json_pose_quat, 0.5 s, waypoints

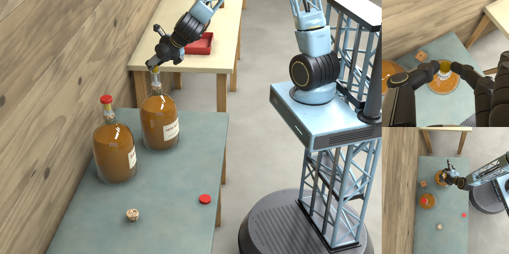R 581 -301 381, 36 -58 -73, -84 -55 1, 18, tips 0 -22 176, 30 108 171, 0 19 178, -30 94 176. Camera 865 1389 1254, -20 -80 -57, -96 26 -3
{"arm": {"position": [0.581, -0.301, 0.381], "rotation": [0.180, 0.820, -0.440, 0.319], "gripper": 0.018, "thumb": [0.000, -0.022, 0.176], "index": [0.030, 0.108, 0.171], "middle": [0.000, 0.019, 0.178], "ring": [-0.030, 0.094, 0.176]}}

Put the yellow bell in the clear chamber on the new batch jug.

{"arm": {"position": [0.581, -0.301, 0.373], "rotation": [0.181, 0.820, -0.440, 0.319], "gripper": 0.004, "thumb": [0.000, -0.013, 0.173], "index": [0.030, 0.108, 0.170], "middle": [0.000, 0.004, 0.172]}}
